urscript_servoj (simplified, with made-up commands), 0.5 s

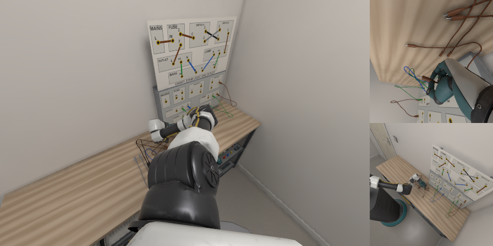R joints -35 67 89 30 -93 -17, 78 -698 140, -81 -59 -5, 22 -22 -95, 0, tips 17 36 106, 19 56 108, 7 45 63, -10 43 56, -22 42 51. Torso joints 462. Base. Head -84 43. Camera -3 -90 750, 8 -73 -68, -99 -10 0
servoj([-0.6083, 1.1687, 1.5509, 0.5190, -1.6260, -0.2888])
rq_move(255)
set_thumb([0.017, 0.036, 0.106])
set_index([0.019, 0.056, 0.108])
set_middle([0.007, 0.045, 0.063])
set_ring([-0.010, 0.043, 0.056])
set_little([-0.022, 0.042, 0.051])
set_torso([0.462])
set_base([0.000, 0.000, 0.0000])
set_head([-1.4673, 0.7483])

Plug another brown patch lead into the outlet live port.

servoj([-0.6545, 1.1988, 1.5466, 0.3801, -1.6317, 0.2682])
rq_move(254)
set_thumb([0.018, 0.044, 0.101])
set_index([0.020, 0.048, 0.103])
set_base([0.000, 0.000, 0.0001])
set_head([-1.4649, 0.7483])
